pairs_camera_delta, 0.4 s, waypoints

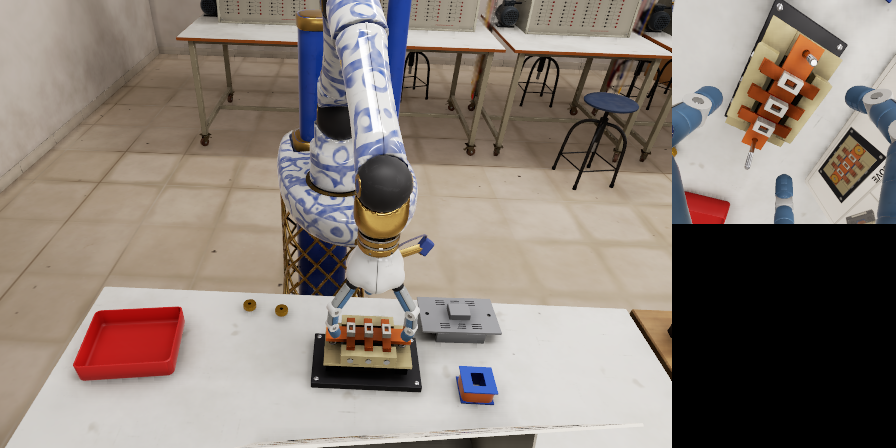R 56 149 757, -2 80 60, -4 60 -80, 111, tips 0 -63 146, 55 32 147, -55 32 147. Base. Camera 703, 3 -81 -59

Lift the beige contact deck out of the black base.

position x=-1 y=+20 z=+14 rotation rx=+0.0 ry=-0.1 rz=-0.1 grip=+12 thumb thumb_x=+0 thumb_y=-6 thumb_z=+0 index index_x=+5 index_y=+3 index_z=+0 middle middle_x=-5 middle_y=+3 middle_z=+0 | base forward=+0 left=+0 turn_left=+0.0
